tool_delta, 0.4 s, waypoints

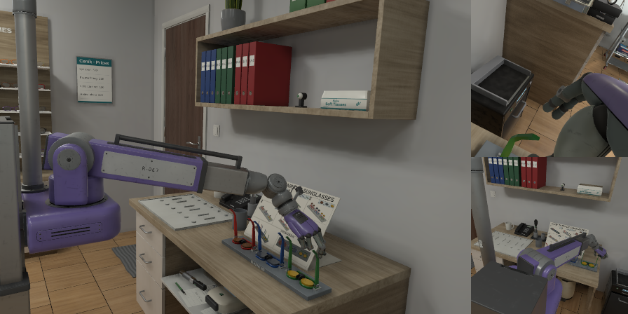R 261 447 1071, 27 94 18, 55 0 -83, 55, tips 15 12 122, 24 82 123, 7 82 123, -9 31 78, -18 32 70. Base. Camera 618, 1 15 99, 100 -4 0

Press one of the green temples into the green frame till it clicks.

R515522484500480501499t500499500i500500500m500500500r500500499l500500501 B500500500
